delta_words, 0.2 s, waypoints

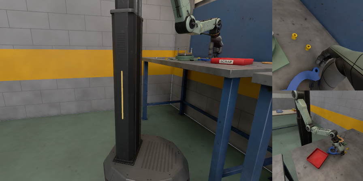R 624 46 1271, -11 99 -7, 77 13 63, 61, tips 19 20 148, 30 100 150, 9 99 150, -13 48 79. Base. Camera 942, 0 26 97, 100 -1 0

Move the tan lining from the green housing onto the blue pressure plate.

R left 3 up 20 cw 1 close 7t500500500i500492500m500493500r500500500 B500500500
